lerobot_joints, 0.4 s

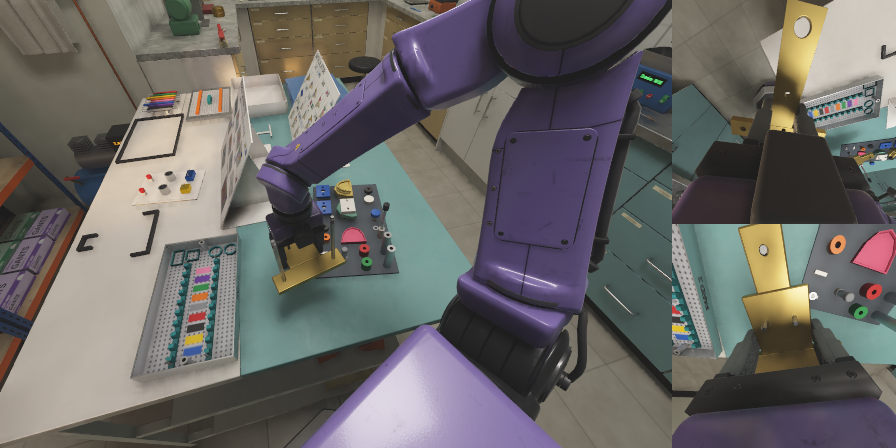R joints 162 18 15 125 135 53 29, 410 -203 133, 0 0 -100, -19 -98 0, 72. L joints 155 -15 -28 83 54 -98 35, 522 319 316, 0 0 -100, 51 -86 0, 34. Torso joints 737. Base. Head -40 49. Camera 111 -50 600, 50 -42 -75, -64 -77 0
{"right_j1.pos": 161.8, "right_j2.pos": 17.7, "right_j3.pos": 15.4, "right_j4.pos": 124.8, "right_j5.pos": 135.4, "right_j6.pos": 53.2, "right_j7.pos": 29.4, "right_grip.pos": 76, "left_j1.pos": 155.0, "left_j2.pos": -14.8, "left_j3.pos": -28.5, "left_j4.pos": 82.8, "left_j5.pos": 54.1, "left_j6.pos": -97.8, "left_j7.pos": 35.1, "left_grip.pos": 36, "t1.pos": 736.7, "forward.pos": 0.0, "left.pos": 0.0, "turn_left.pos": 0.0, "pan.pos": -40.0, "tilt.pos": 48.7}

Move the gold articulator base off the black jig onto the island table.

{"right_j1.pos": 158.4, "right_j2.pos": 17.9, "right_j3.pos": 19.8, "right_j4.pos": 123.3, "right_j5.pos": 132.5, "right_j6.pos": 53.9, "right_j7.pos": 34.1, "right_grip.pos": 60, "left_j1.pos": 154.9, "left_j2.pos": -14.7, "left_j3.pos": -28.5, "left_j4.pos": 82.7, "left_j5.pos": 54.1, "left_j6.pos": -97.9, "left_j7.pos": 35.1, "left_grip.pos": 27, "t1.pos": 736.9, "forward.pos": 0.0, "left.pos": 0.0, "turn_left.pos": 0.0, "pan.pos": -39.9, "tilt.pos": 48.7}
